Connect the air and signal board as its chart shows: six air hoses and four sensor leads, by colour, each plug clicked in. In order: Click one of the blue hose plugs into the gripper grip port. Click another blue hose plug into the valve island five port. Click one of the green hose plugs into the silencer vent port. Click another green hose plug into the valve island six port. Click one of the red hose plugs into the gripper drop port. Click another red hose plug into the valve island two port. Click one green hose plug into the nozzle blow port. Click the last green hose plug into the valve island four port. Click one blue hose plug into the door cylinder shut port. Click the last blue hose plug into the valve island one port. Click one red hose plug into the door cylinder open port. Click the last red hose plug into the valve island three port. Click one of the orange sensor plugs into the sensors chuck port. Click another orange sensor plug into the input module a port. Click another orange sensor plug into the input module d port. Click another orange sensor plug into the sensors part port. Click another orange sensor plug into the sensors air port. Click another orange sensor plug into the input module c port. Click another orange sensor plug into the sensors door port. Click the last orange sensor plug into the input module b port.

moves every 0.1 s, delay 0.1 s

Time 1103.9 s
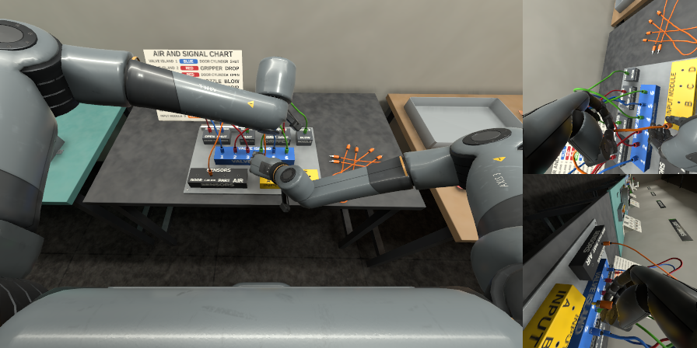C557 R502649356518570569405494530013t517533624i525563624m506561625r486562621e592569302 L498609367454588509450482416000t518462608i524448609m506455563r486457556e424539316 E500557

Rt500503500i500498500m500494500r500495500
Ri500499500m500499499r500495500
Rt502516494i499492497m500497497
Rt504530487i499484494m500494496
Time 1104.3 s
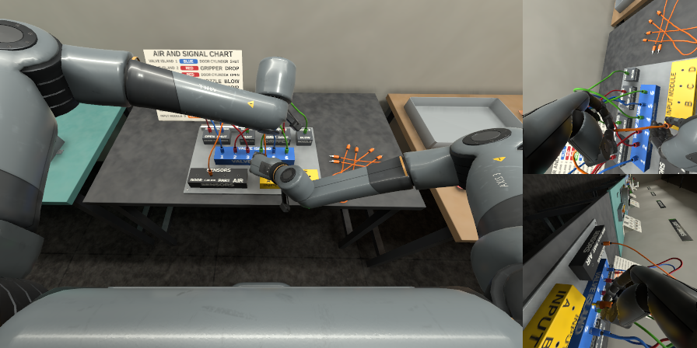C557 R502649356518570569405494530008t517534624i525561625m506557625r487556621e592569302 L498609367454588509450482416000t518462608i524448609m506455563r486457556e424539316 E500557

Rt506537480i498479491m500490495
Rt506534482i498478490m500490495
Ri498475489m500490495
Rt508530485
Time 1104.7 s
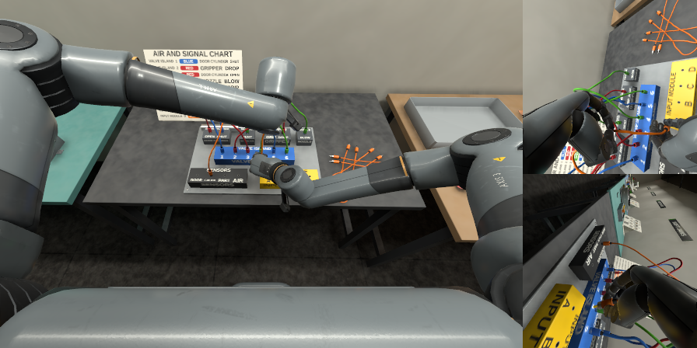C557 R502649356518570569405494530001t514541622i525562625m506555624r487554621e592569302 L498609367454588509450482416000t518462608i524448609m506455563r486457556e424539316 E500557

Rm500491496
hold
hold
hold
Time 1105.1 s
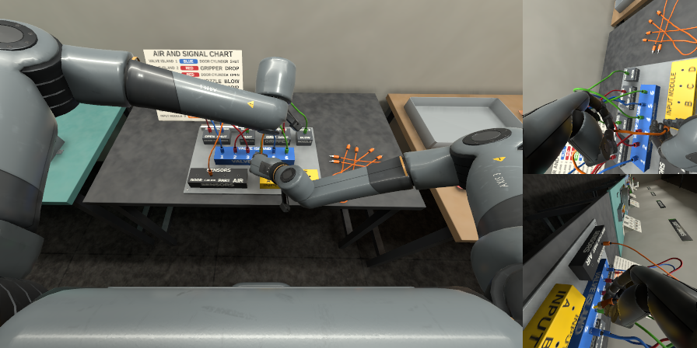C557 R502649356518570569405494530001t514542622i525562625m506555624r487554621e592569302 L498609367454588509450482416000t518462608i524448609m506455563r486457556e424539316 E500557

Rt510530484i498474488
hold
hold
Rt505516494i499486495m500496498
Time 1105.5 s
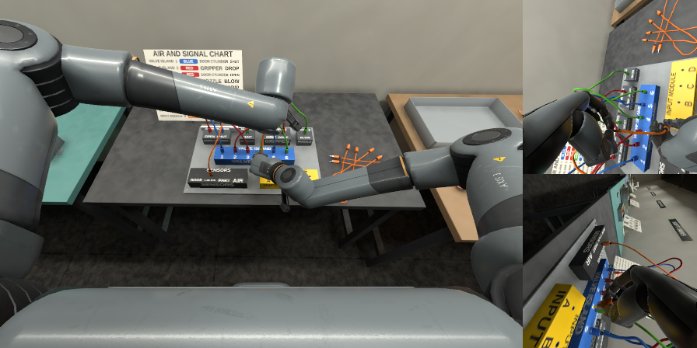C557 R502649356518570569405494530001t515541622i525562625m506555624r487554621e592569302 L498609367454588509450482416000t518462608i524448609m506455563r486457556e424539316 E500557

Rt499500500i500499500m500501500
Rt499499500i500501500r500501500
Rt499499500i500501500m500502500r500502500
Rt500499500i500502500m500502500r500503500
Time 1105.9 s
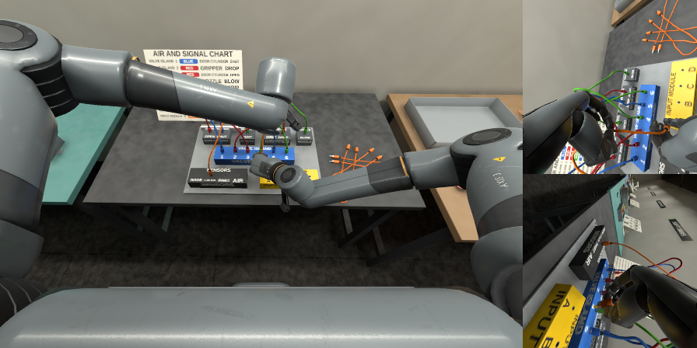C557 R502649356518570569405494530005t514539622i525564626m506556624r487554621e592569302 L498609367454588509450482416000t518462608i524448609m506455563r486457556e424539316 E500557

Rt500498500i500502500m500503500r500504500
Rt501490500i501506499m500507500r499509500
Rt502490500i500504499m500507500r499509500
Rt502492501i500501500
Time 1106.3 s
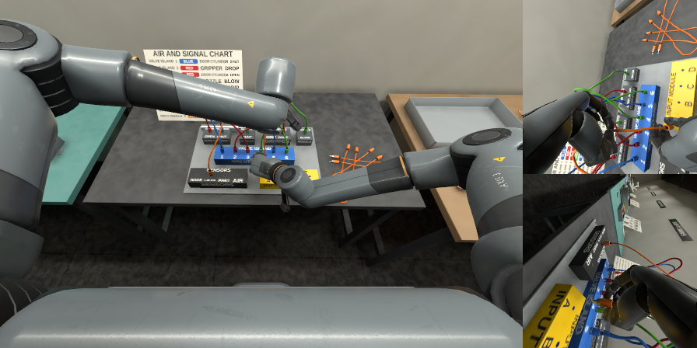C557 R502649356518570569405494530014t514534623i525568625m506561624r486561621e592569302 L498609367454588509450482416000t518462608i524448609m506455563r486457556e424538316 E500557

Rt502496501i500497500
hold
Ri500497500
R499499499
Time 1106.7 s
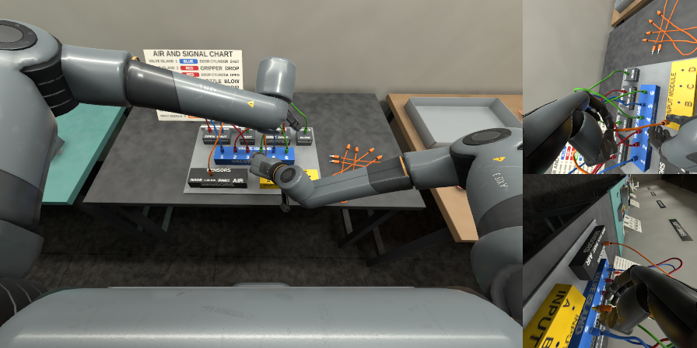C557 R502649356518570569405494530021t516528623i525566625m506565624r486565621e592569302 L498609367454588509450482416000t518462608i524448609m506455563r486457556e424538316 E500557

R499498497
hold
R500499499
hold
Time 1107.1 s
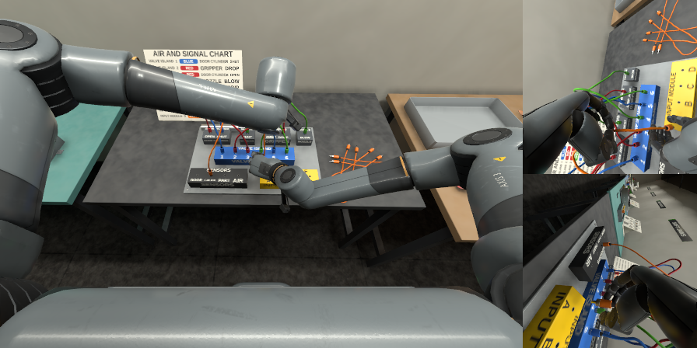C557 R502649355517570569405494530021t517528624i525565625m506565624r486565621e592569302 L498609367454588509450482416000t518462608i524448609m506455563r486457556e424539316 E500557

hold
hold
hold
hold
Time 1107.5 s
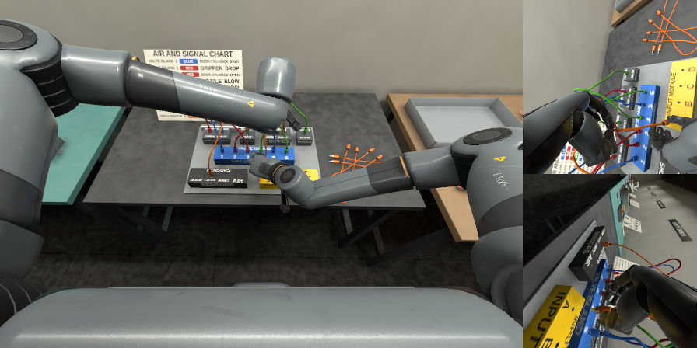C557 R502648355518570569405494530021t517528624i525565625m506565624r486565621e592569302 L498609367454588509450482416000t518462608i524448609m506455563r486457556e424539316 E500557

Ri500498500
Rt500505500i499494500m500496501r500495500
hold
Rt500505500i499493499m500496500r500495500
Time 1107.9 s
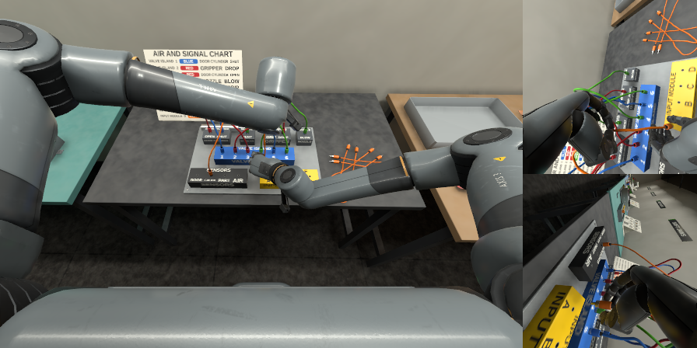C557 R502648355518570569405494530016t517530624i525562625m506563625r486563621e592569302 L498609367454588509450482416000t518462608i524448609m506455563r486457556e424539316 E500557

Rt500505500i499493500m500494500r500495500
Rt500504500m500494500r500495500
Rt500499500i500500499r500495500
Rt501510497i500495497m500498498r501494500
